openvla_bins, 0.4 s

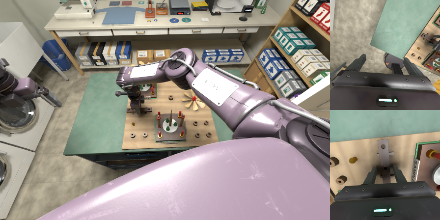R -160 -7 807, 0 52 85, -4 -85 52, 48. L -457 -4 481, 0 52 85, 92 -34 21, 110. Base. Head -23 59. Camera 733, 0 -52 -86

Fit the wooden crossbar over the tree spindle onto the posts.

128 133 137 128 128 128 111 128 128 128 128 128 128 255 128 128 128 128 128
